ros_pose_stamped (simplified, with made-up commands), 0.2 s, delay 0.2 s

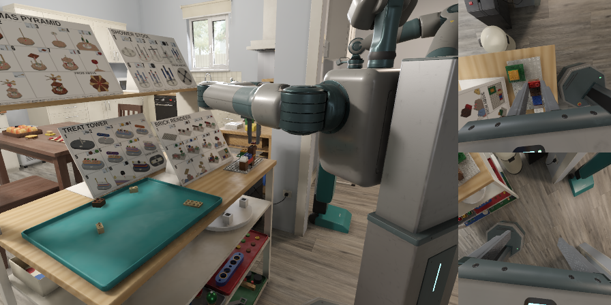R 460 -390 305, 0 0 -100, 0 -100 0, 128. L 668 21 120, 0 0 -100, -80 -60 0, 31. Base. Camera -431 671 458, 87 -40 -30, -42 -91 -1
right_pose: {position: {x: 0.4601, y: -0.3898, z: 0.3047}, orientation: {x: -1.000, y: 0.000, z: 0.001, w: 0.001}}
right_gripper: {position: 0.1280}
left_pose: {position: {x: 0.6683, y: 0.0212, z: 0.1204}, orientation: {x: -0.895, y: 0.446, z: -0.001, w: 0.001}}
left_gripper: {position: 0.0315}
base: {forward: 0.0000, left: 0.0000, turn_left: 0.000}

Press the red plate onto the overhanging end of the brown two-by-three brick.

right_pose: {position: {x: 0.4601, y: -0.3897, z: 0.3047}, orientation: {x: -1.000, y: 0.000, z: 0.001, w: 0.000}}
left_pose: {position: {x: 0.6682, y: 0.0229, z: 0.1158}, orientation: {x: -0.895, y: 0.446, z: 0.000, w: 0.001}}
left_gripper: {position: 0.0215}
